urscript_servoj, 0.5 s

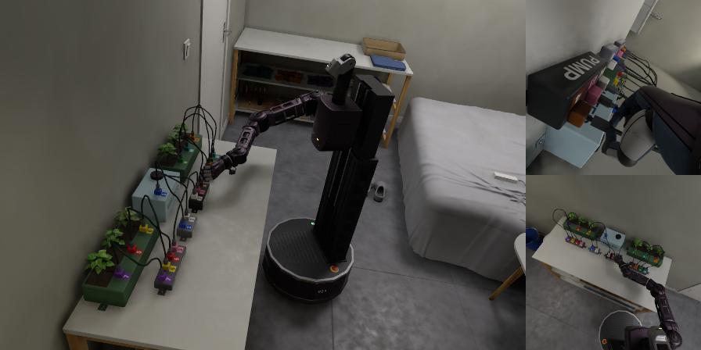R joints 70 2 -90 66 -12 -37 11, 677 138 101, 95 -18 -26, 19 98 4, 0, tips 13 28 91, 16 42 92, 6 38 53, -8 37 47, -18 35 42. Torso joints 579. Base. Camera 828 1504 1075, -25 -79 -57, -97 22 12
servoj([1.2232, 0.0432, -1.5684, 1.1500, -0.2099, -0.6487, 0.1998])
rq_move(255)
set_thumb([0.013, 0.028, 0.091])
set_index([0.016, 0.042, 0.092])
set_middle([0.006, 0.038, 0.053])
set_ring([-0.008, 0.037, 0.047])
set_little([-0.018, 0.035, 0.042])
set_torso([0.579])
set_base([0.000, 0.000, 0.0000])

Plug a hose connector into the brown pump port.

servoj([1.2176, 0.0427, -1.5696, 1.1418, -0.2143, -0.6439, 0.2036])
set_thumb([0.017, 0.046, 0.081])
set_index([0.020, 0.025, 0.078])
set_ring([-0.009, 0.036, 0.047])
set_little([-0.018, 0.035, 0.043])
set_base([0.000, 0.000, 0.0001])
